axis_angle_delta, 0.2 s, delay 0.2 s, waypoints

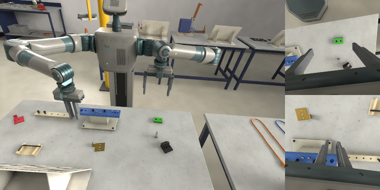R 611 -129 131, 0 0 -100, -8 -100 0, 25. L 446 299 209, 0 0 -100, 0 100 0, 128. Base. Camera 1182 224 724, -81 0 -59, -5 100 6

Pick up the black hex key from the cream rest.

right position: 5.3 -8.2 -1.8; rotation: 0.00 0.00 1.00 47.3
left position: 0.0 0.0 0.0; rotation: 0.87 -0.50 0.02 0.1
base: 0.0 0.0 0.0
